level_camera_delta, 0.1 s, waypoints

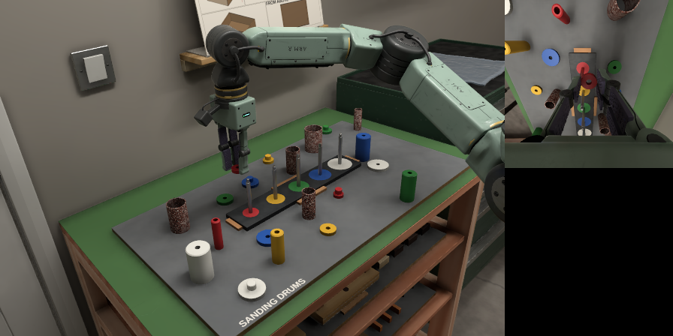R -63 430 811, -1 100 1, -65 -1 76, 26. Base. Camera 579, -4 48 88, 100 7 0

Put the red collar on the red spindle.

R518513495499500499496 B500500500
